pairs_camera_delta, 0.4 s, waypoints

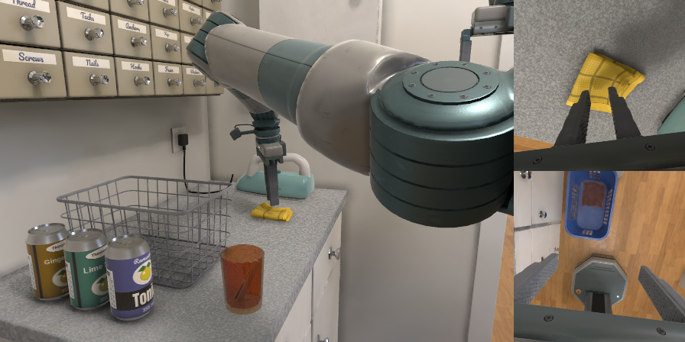R 478 -144 718, 2 98 20, 93 6 -36, 128. L 45 77 1039, 9 95 31, -18 -29 94, 29. Camera 1254, -2 -98 -21

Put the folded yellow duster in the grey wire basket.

R: rotation rx=+0.1 ry=+0.0 rz=+0.0 | L: position x=-10 y=+4 z=-25 rotation rx=+0.1 ry=+30.9 rz=+12.2 grip=+3
